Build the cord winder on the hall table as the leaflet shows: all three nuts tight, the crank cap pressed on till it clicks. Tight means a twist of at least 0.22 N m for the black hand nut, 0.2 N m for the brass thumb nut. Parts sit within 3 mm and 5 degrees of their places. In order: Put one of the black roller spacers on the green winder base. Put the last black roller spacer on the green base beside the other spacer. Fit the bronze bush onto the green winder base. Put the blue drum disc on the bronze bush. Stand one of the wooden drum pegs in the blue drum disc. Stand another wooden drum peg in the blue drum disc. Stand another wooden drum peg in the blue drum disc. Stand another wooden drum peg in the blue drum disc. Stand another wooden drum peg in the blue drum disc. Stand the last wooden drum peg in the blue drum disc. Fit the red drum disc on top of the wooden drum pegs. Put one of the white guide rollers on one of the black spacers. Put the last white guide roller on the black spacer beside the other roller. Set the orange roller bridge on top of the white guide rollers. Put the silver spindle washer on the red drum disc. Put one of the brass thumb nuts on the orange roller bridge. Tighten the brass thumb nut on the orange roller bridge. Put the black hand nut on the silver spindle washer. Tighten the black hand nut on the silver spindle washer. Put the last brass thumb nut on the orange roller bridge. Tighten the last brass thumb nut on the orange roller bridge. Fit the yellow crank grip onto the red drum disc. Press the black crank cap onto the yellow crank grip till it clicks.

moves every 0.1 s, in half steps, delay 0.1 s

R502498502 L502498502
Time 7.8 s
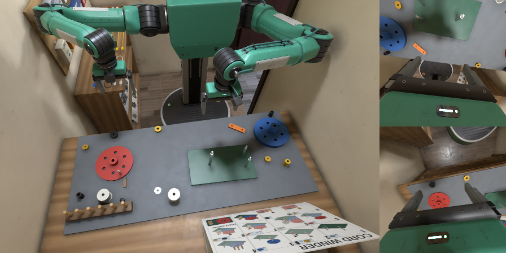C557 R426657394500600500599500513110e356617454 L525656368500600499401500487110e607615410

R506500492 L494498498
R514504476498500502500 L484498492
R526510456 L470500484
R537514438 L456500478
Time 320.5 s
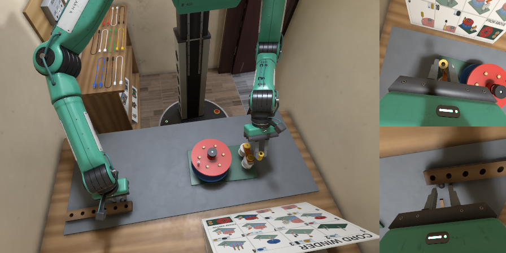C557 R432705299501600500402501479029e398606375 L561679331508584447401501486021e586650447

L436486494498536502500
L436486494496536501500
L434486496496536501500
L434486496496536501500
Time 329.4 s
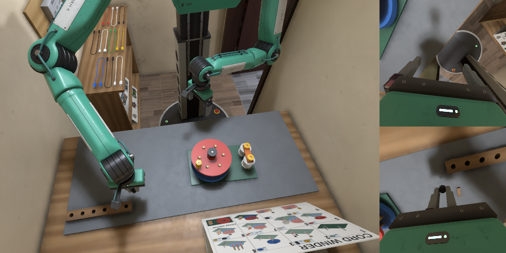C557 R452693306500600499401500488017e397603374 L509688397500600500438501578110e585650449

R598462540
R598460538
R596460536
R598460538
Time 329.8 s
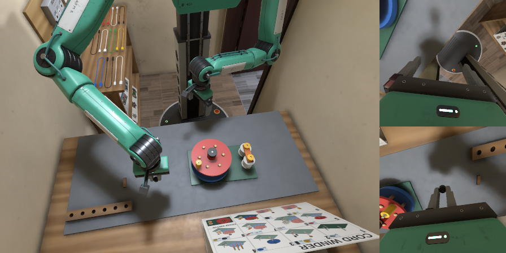C557 R472685314500600499401500488017e402605371 L509688397500600500438501578110e585650449

R600462539
R598462538
R596462536
R586470535
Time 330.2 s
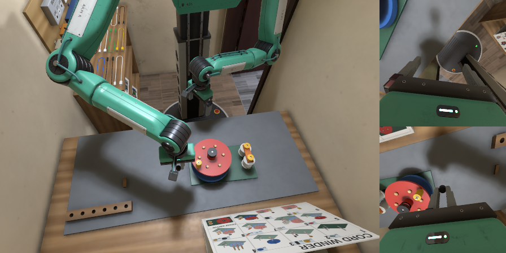C557 R493677322500600499401499488017e412607367 L509688397500600500438501578110e585650448

R575480531
R560492523
R540500515
R521502509
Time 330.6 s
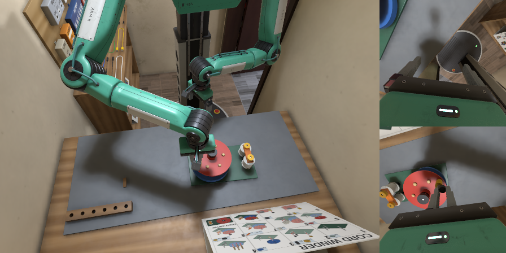C557 R505675327499600499401499488017e421609364 L509688397500600500438501578110e585650448

hold
hold
hold
hold
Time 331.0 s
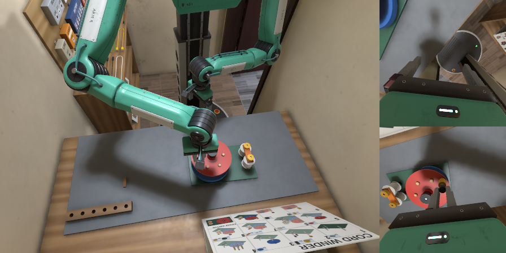C557 R506675327500600499401500488017e422610364 L509688397500600500438501578110e585650448

R503498504
hold
hold
R502496502
hold
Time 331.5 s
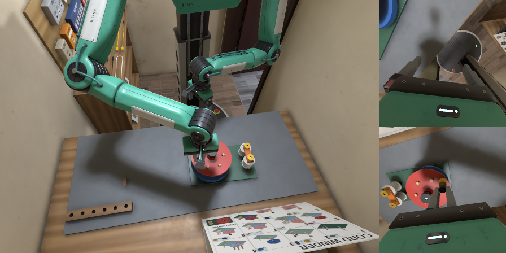C557 R506675327500600499401500488017e422610364 L509688397500600500438501578110e585650448

hold
R500488502498500500500
R500480500496500500500
R500484500494500499500
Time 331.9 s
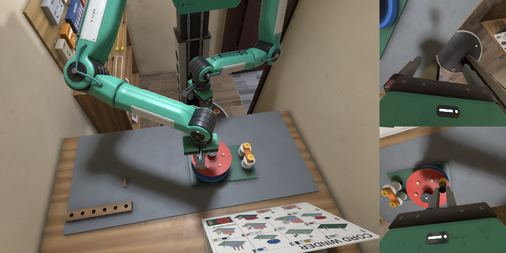C557 R506674327500600498401500488017e421609364 L509688397500600500438501578110e585650448

R502496500492500499500
R500506500490500501500
R500510500490500501500
hold
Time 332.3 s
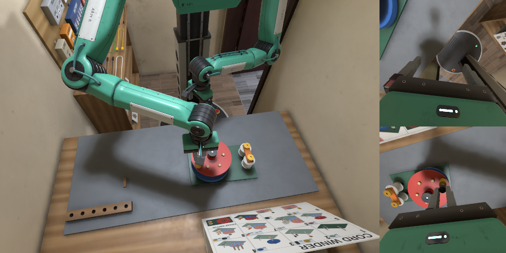C557 R506674327500600492401499488017e420609365 L509688397500600500438501578110e585650448

R502502502
hold
hold
hold
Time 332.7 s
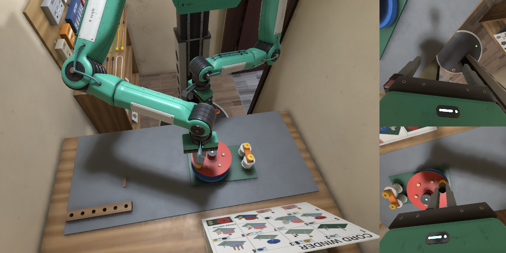C557 R506674326500600491401499488017e420610365 L509688397500600500438501578110e585650448

R500502502
R500506500
R500508500500500498500
R502508502
R500510502
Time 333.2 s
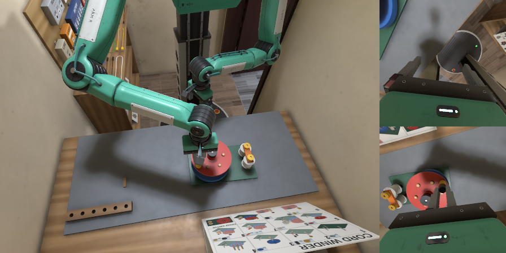C557 R506676326501600491401500488017e420610365 L509688397500600500438501578110e585650448

R500508502
hold
R501500504
hold
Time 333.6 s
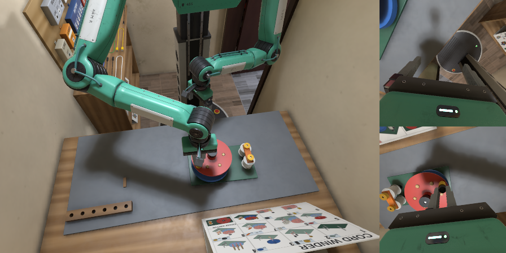C557 R506677326501600491401500488017e420611366 L509688397500600500438501578110e585650448

hold
R502504502
R502510502
R500514502
R500518504
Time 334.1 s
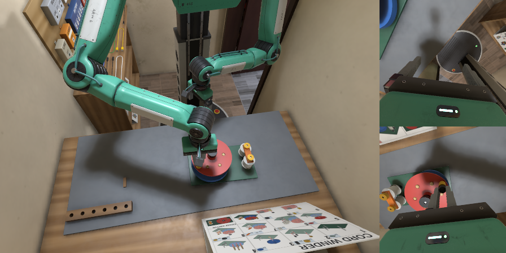C557 R506677326501600490401500488017e420611366 L509687397500600499438501578110e585650448

hold
hold
R500506504
R500496504
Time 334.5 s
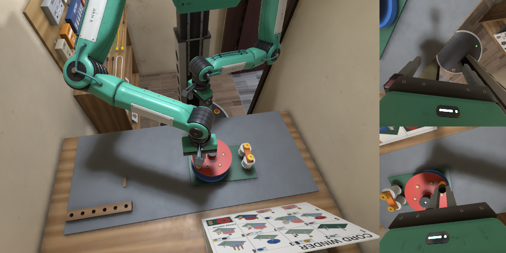C557 R506677326501600490401500488017e420611366 L509688397500600499438501578110e585650448

R500494504
hold
hold
hold
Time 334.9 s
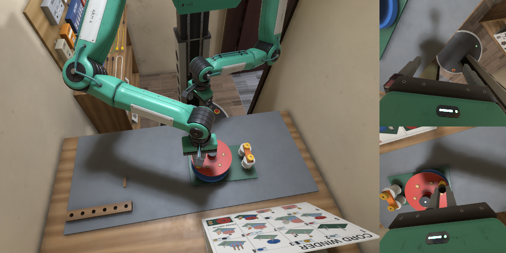C557 R506677326501600491401500488017e420611366 L509688397500600500438501578110e585651448

hold
R502508502
R502518502500500502500
R502520502
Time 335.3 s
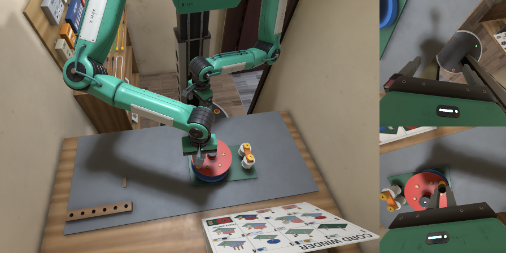C557 R506677326501600490401499488017e420611366 L509687397500600499438501578110e585650448

R500526504
R500526502
hold
R498498502
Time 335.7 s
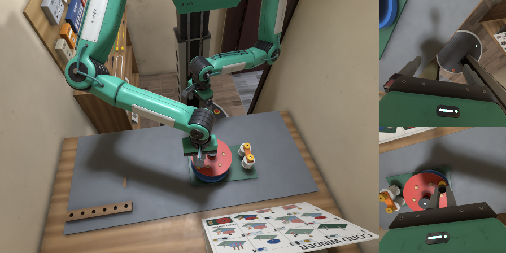C557 R506679326501600491401499488017e421611366 L509688397500600499438501578110e585650448

R500482504
R500480502
hold
hold
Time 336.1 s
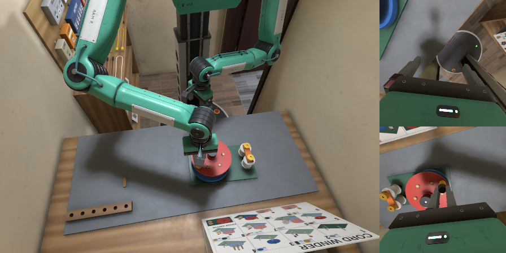C557 R506677326500600491401499488017e420611365 L509688397500600500438501578110e585651448

hold
R500510502
R500524502
R502528502
